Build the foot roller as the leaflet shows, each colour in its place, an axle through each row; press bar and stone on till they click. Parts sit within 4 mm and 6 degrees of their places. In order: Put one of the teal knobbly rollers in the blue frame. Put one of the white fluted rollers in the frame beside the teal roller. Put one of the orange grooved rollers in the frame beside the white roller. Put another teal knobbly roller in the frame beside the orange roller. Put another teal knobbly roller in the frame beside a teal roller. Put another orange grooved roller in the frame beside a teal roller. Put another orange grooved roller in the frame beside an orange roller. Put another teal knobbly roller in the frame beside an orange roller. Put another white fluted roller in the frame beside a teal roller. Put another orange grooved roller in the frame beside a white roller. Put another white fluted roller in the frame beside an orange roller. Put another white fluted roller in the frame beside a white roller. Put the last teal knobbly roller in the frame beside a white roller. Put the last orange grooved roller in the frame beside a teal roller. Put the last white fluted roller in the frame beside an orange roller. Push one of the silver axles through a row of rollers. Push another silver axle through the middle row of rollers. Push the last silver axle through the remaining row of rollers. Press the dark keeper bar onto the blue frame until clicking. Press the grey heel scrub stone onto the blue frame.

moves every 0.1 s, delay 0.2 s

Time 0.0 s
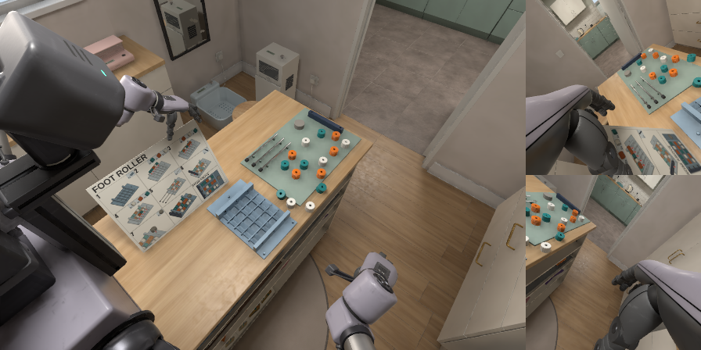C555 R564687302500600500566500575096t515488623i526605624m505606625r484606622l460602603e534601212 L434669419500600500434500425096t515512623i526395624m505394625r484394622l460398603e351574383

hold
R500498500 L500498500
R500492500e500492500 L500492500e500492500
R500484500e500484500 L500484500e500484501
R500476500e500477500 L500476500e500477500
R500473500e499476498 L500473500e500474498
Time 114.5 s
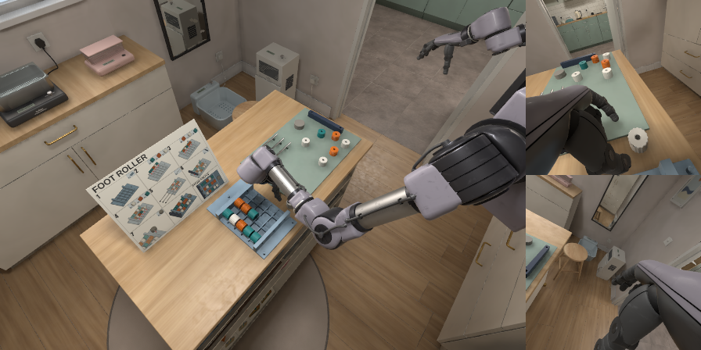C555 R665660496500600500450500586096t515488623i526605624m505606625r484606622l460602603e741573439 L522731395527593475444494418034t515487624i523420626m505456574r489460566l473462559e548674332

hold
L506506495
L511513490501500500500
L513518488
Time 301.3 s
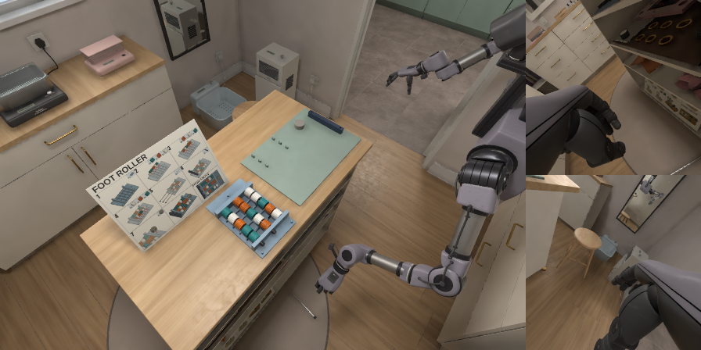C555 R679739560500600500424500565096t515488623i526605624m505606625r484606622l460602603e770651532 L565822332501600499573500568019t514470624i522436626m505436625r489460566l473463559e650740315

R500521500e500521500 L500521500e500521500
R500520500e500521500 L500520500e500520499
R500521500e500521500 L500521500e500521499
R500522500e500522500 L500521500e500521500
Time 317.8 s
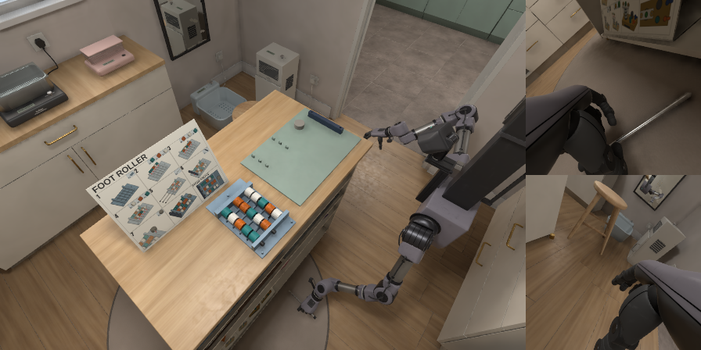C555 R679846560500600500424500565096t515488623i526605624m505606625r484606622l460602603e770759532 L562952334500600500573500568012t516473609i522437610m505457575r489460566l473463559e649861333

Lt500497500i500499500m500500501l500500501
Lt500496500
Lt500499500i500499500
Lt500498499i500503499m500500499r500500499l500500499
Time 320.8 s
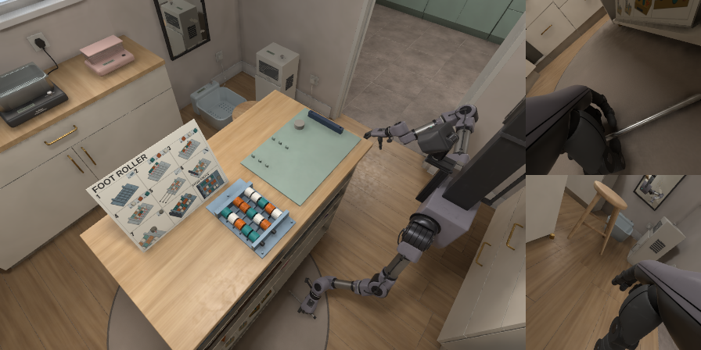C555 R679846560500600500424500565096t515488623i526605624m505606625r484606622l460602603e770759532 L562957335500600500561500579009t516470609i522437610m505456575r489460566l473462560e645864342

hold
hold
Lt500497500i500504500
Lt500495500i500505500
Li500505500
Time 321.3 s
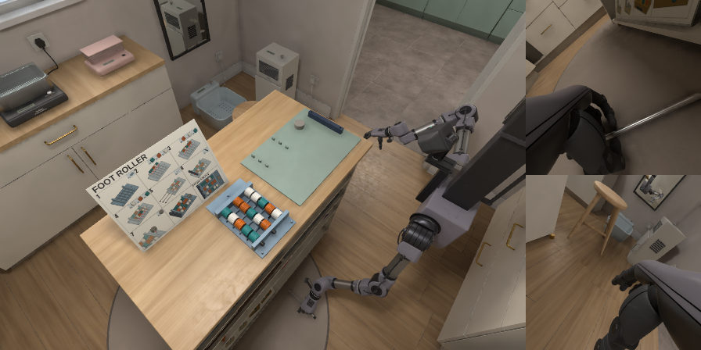C555 R679846560500600500424500565096t515488623i526605624m505606625r484606622l460602603e770759532 L562957335500600500561500580008t516470609i522438610m505456575r489460566l473462560e645864342

Lt500497500i500505500
Lt500498500i500505500
Lt500497500i500505500
Lt500496500i500505500
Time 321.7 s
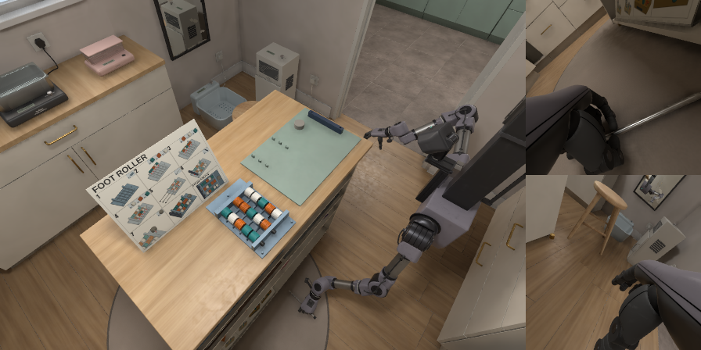C555 R679846560500600500424500565096t515488623i526605624m505606625r484606622l460602603e770759532 L562957335500600500561500580000t516465609i522445610m505456575r489460566l473462560e645864342

Lt500500499i500501499
Lt500498498i500503498m500500498r500499499l500500499
Lt501496497i500504497m500500497r500500497l500500497
L500501501m500500497
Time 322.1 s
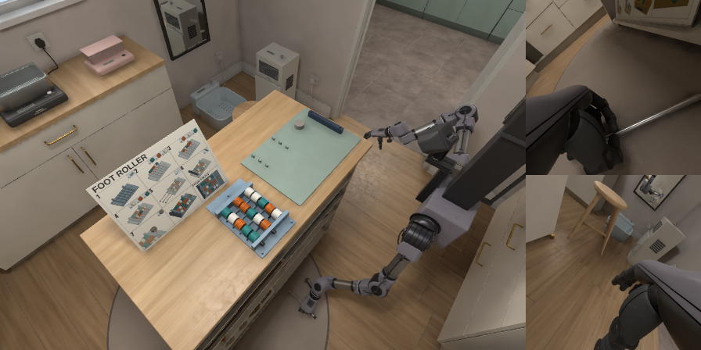C555 R679846560500600500424500565096t515488623i526605624m505606625r484606622l460602603e770759532 L562957335500600500561500580000t515464609i521447610m505456574r489460566l473462560e645864342

Lm500500497r500500497l500500497
L501502500m500500497r500500497l500500498
L501501500i500505498m500500497r500500497l500500498
Lm500500497r500500497l500500498
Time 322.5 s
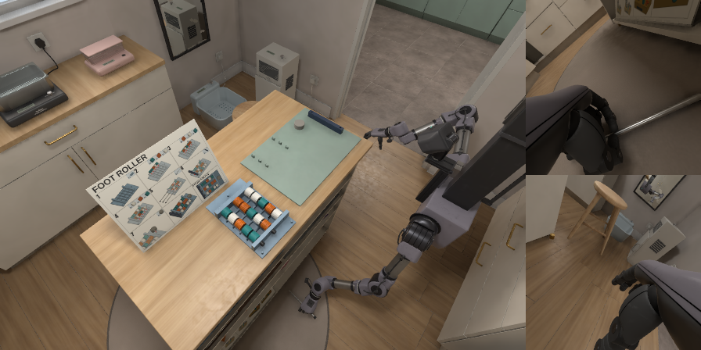C555 R679846560500600500424500565096t515488623i526605624m505606625r484606622l460602603e770759532 L562958335500600500561500580000t516464608i521447610m505456570r489460562l473462556e644864342

hold
Lm500500497r500499498l500499498
hold
hold
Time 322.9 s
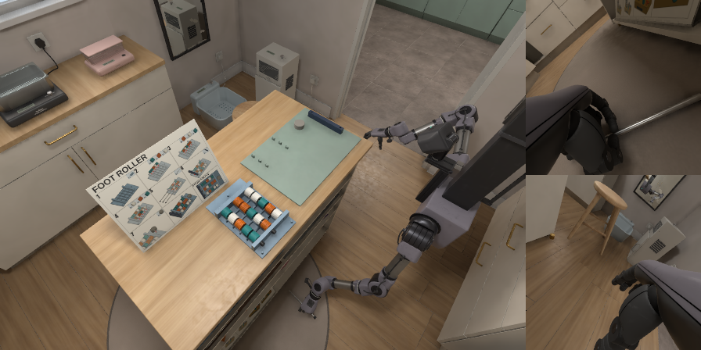C555 R679846560500600500424500565096t515488623i526605624m505606625r484606622l460602603e770759532 L562957335500600500561500580000t516464608i521447610m505456566r489459559l473462553e645864342

Lt500498500i500502499
Lt499500500i500501500m500500501r500501501l500501501
Lt500501500i500499500
hold
Lt500502500i500498500
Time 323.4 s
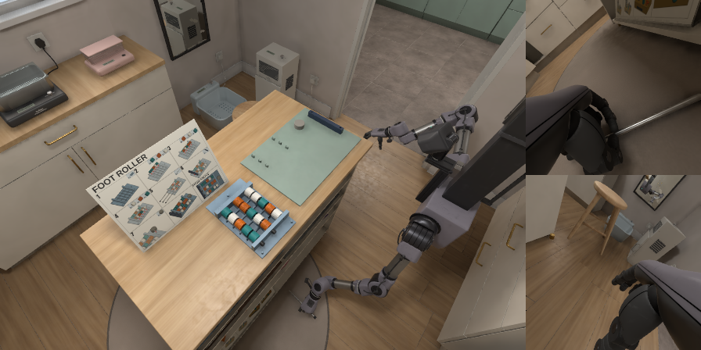C555 R679846560500600500424500565096t515488623i526605624m505606625r484606622l460602603e770759532 L562957335500600500561500580000t515464608i521447610m505456566r489460559l473462554e645864342

Lt500502500i500498500
Lt500506500i500494500m500500501
Lt500507500i501491500m500500504r500500503l500500503
Lt500505501m500500506r500500505l500500504
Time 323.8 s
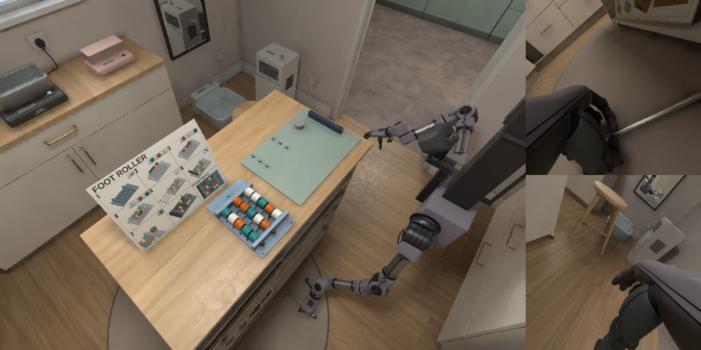C555 R679846560500600500424500565096t515488623i526605624m505606625r484606622l460602603e770759532 L562958335500600500561500580002t515467608i522444610m505456567r489460559l473462554e645864342

Lt500501501i500497500m500500505r500500505l500500504
Lt500498500m500500503l500500503
Lm500500502r500500502
Lt500499500
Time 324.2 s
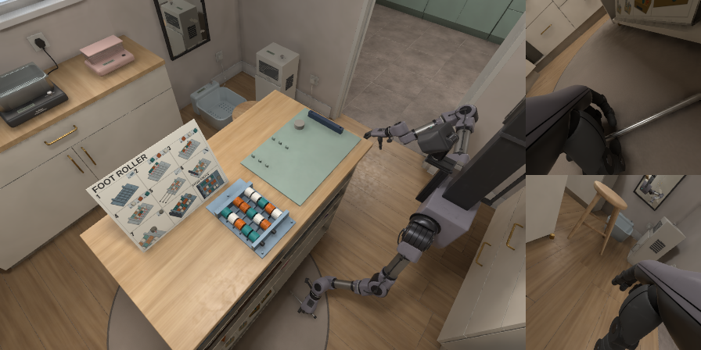C555 R679846560500600500424500565096t515488623i526605624m505606625r484606622l460602603e770759532 L562958335500600500561500580009t515470608i522437610m505456573r489460565l473462559e645864342

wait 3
L500501500
hold
L500501501
L500501500
L500502500
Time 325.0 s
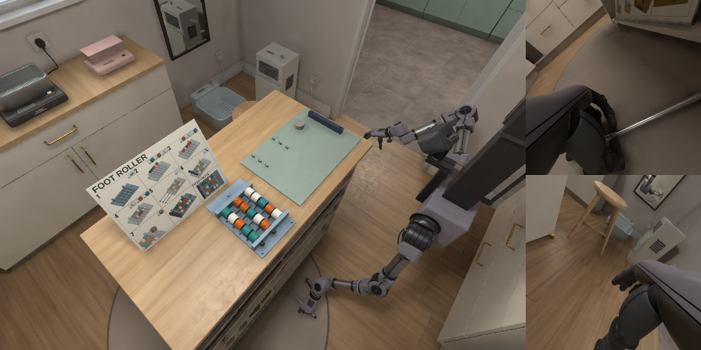C555 R679846560500600500424500565096t515488623i526605624m505606625r484606622l460602603e770759532 L562958335500600500561500580009t515470609i522437610m505456574r489460566l473462559e644864343

hold
L500502500
hold
hold
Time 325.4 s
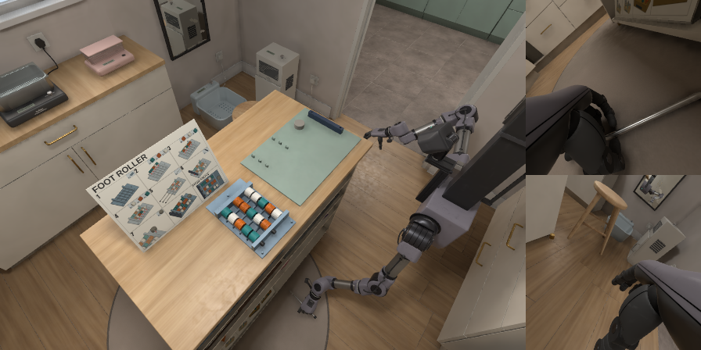C555 R679846560500600500424500565096t515488623i526605624m505606625r484606622l460602603e770759532 L562958335500600500561500580008t515470608i522437610m505456574r489460566l473462559e644864343

Li500499500
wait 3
Lt501497500i500503500
Lt500496500i499504500
Lt500496500i499505500
Lt500497500i500504500
Li500504500
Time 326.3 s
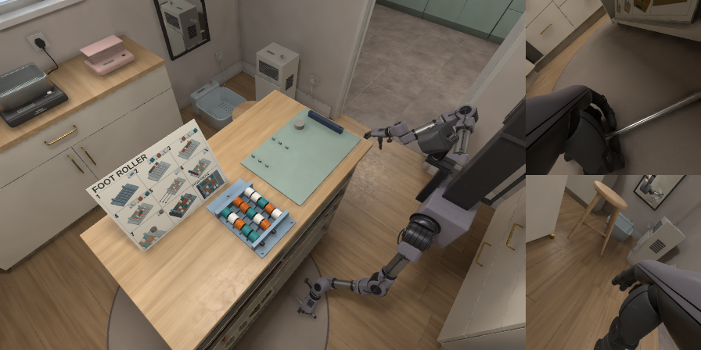C555 R679846560500600500424500565096t515488623i526605624m505606625r484606622l460602603e770759532 L562959335500600500561500580004t516467608i522440609m505456574r489460566l473462559e644865343

Lt500498500i500504500
Lt500497501i500504501
Lt500501500i500499500
Lt500499499i500501499m500500499r500500499l500500499
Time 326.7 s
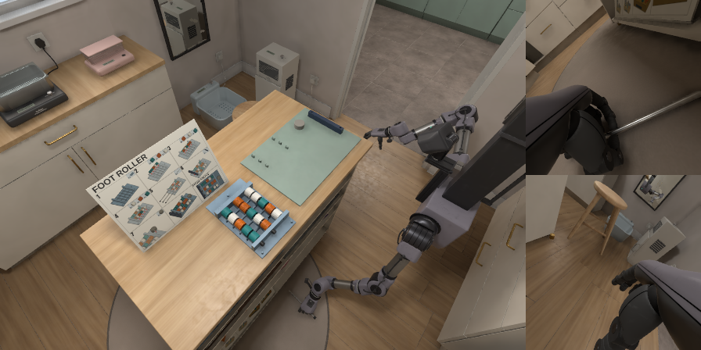C555 R679846560500600500424500565096t515488623i526605624m505606625r484606622l460602603e770759532 L562959335500600500561500580000t516465608i522445609m505456574r489460566l473462559e644865343

Lt501497498i500503498m500500497r500500497l500500497
hold
Lm500500497r500500497l500500498
Lt500497499i500503499m500500497r500500497l500500498
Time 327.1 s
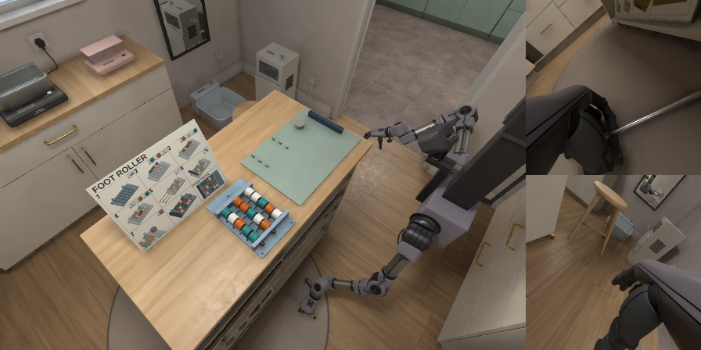C555 R679846560500600500424500565096t515488623i526605624m505606625r484606622l460602603e770759532 L562959335500600500561500580000t516464607i522446609m505456572r489460564l473462557e644865343

Lm500500497l500500498
Lm500500497r500500497l500500498
L500499500
L500498500t501496499i500503499m500500497r500499498l500499498
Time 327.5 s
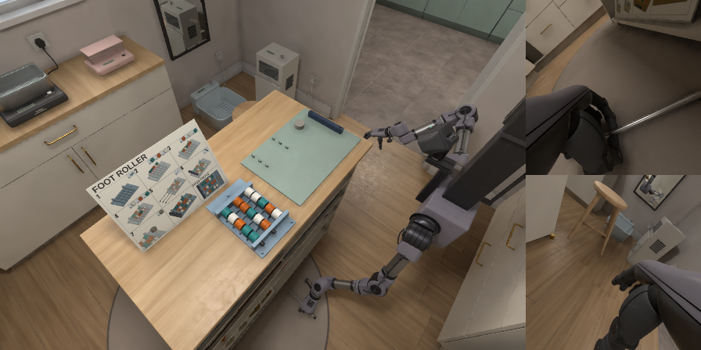C555 R679846560500600500424500565096t515488623i526605624m505606625r484606622l460602603e770759532 L562959335500600500561500580000t515464607i522446609m505456568r489460560l473462554e644865343

L500496500
L500494500
L500493500i500504498m500499499r500499499l500499499
L500492500
